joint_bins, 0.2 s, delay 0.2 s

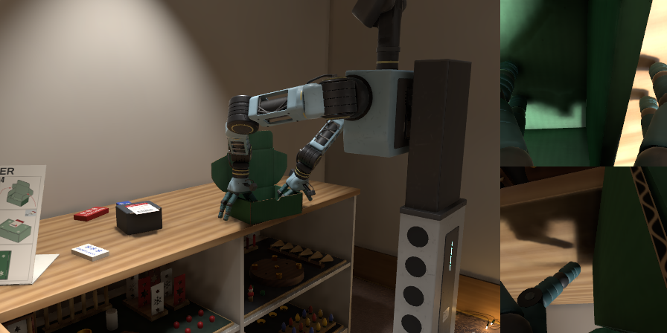R joints 84 26 -125 104 40 -64 25, 479 -114 784, 49 -10 -87, 21 98 0, 112, tips 19 -92 115, 19 91 116, -19 28 130, -19 -11 131. L joints 82 18 -116 69 91 -62 -50, 525 119 777, 2 4 -100, 22 98 5, 112, tips 18 66 131, 19 -66 131, -19 -67 131, -19 66 131. Torso joints 708. Base. Camera -526 1220 1230, 66 -73 -18, -74 -67 0

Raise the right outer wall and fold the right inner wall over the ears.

124 126 127 125 123 127 131 255 128 128 128 128 130 127 128 129 129 128 128 128 128 128 128 128 128 128 128 235 128 128 128 128 128 128 128 129 128 128 128 128 128 128 128 128
